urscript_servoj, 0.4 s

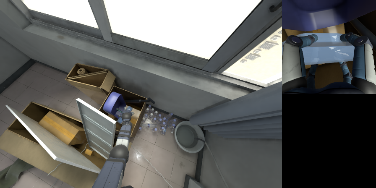R joints -30 18 41 -14 -42 85, 330 264 555, 15 29 -94, 72 -69 -10, 84, tips 0 -50 146, 50 0 146, 0 50 147, -51 0 146. Torso joints 340. Base. Head 34 66. Camera 249 34 1486, 34 23 -91, 56 -83 0
servoj([-0.5273, 0.3222, 0.7105, -0.2416, -0.7305, 1.4918])
rq_move(112)
set_thumb([0.000, -0.050, 0.146])
set_index([0.050, 0.000, 0.146])
set_middle([0.000, 0.050, 0.147])
set_ring([-0.051, 0.000, 0.146])
set_torso([0.340])
set_base([0.000, 0.000, 0.0000])
set_head([0.5998, 1.1491])

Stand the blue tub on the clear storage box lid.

servoj([-0.5314, 0.3112, 0.7314, -0.1900, -0.7749, 1.4618])
rq_move(135)
set_thumb([0.000, -0.044, 0.146])
set_index([0.042, 0.000, 0.146])
set_middle([0.000, 0.042, 0.147])
set_ring([-0.043, 0.000, 0.146])
set_head([0.5980, 1.1491])
